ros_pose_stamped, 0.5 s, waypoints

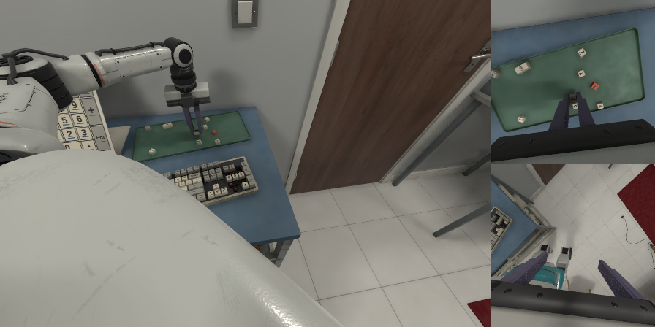R 314 -200 1265, 0 0 -100, 0 -100 0, 128. L 428 550 890, 1 1 -100, 78 -62 0, 17. Base. Head 41 49. Camera 129 52 1337, 50 44 -75, 66 -75 0
right_pose: {position: {x: 0.3140, y: -0.2001, z: 1.2652}, orientation: {x: -1.000, y: 0.000, z: 0.000, w: 0.000}}
right_gripper: {position: 0.1280}
left_pose: {position: {x: 0.4276, y: 0.5498, z: 0.8901}, orientation: {x: -0.901, y: -0.433, z: -0.004, w: 0.002}}
left_gripper: {position: 0.0174}
base: {forward: 0.0000, left: 0.0000, turn_left: 0.000}
head: {pan: 0.720, tilt: 0.850}

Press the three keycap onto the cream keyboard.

right_pose: {position: {x: 0.3139, y: -0.2002, z: 1.2652}, orientation: {x: -1.000, y: 0.000, z: 0.000, w: 0.000}}
left_pose: {position: {x: 0.4105, y: 0.4521, z: 0.9278}, orientation: {x: -0.985, y: -0.170, z: -0.003, w: 0.001}}
left_gripper: {position: 0.0087}
base: {forward: 0.0001, left: 0.0000, turn_left: 0.000}
